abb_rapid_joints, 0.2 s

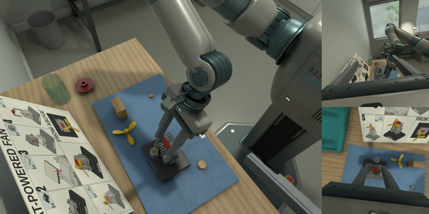R joints -44 140 54 138 -91 67 103, 499 -213 136, 36 -7 -93, -20 -98 -1, 50. L joints 66 12 -17 100 -76 81 -19, 572 -33 395, -11 -99 -13, -99 11 1, 128. Torso joints 601. Camera 675 -38 724, -35 -39 -85, -75 67 0
T_ROB_R: MoveAbsJ [-44.0,139.8,54.0,137.6,-91.3,67.3,102.6], vmax, fine, tool0;
T_ROB_R: g_MoveTo 49.7;
T_ROB_L: MoveAbsJ [66.1,12.3,-16.7,99.8,-76.5,80.8,-18.5], vmax, fine, tool0;
T_ROB_L: g_MoveTo 128.0;
Set_torso [601.0];

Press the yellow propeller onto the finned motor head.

T_ROB_R: MoveAbsJ [-40.9,137.4,54.3,135.7,-86.9,68.4,96.5], vmax, fine, tool0;
